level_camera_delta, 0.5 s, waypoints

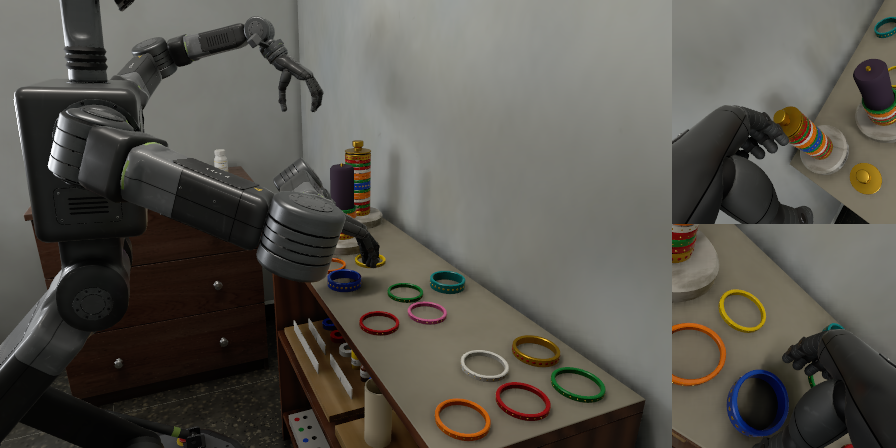R 14 424 940, 0 100 1, 90 0 44, 89, tips 15 -5 124, 21 98 126, 4 99 125, -13 99 122, -28 97 106. L -103 143 1360, 0 100 0, -98 0 18, 67, tips 15 -6 124, 21 -88 125, 4 -88 125, -13 -88 121, -27 -90 108. Base. Camera 475, 0 34 94, 100 1 0

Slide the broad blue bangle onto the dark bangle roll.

R500527502500500500478t500513500i500488500m500487500r500487500l500492503 L500500501500500500501t500500500i500500500m500500500r500500500l500500500 B500501500
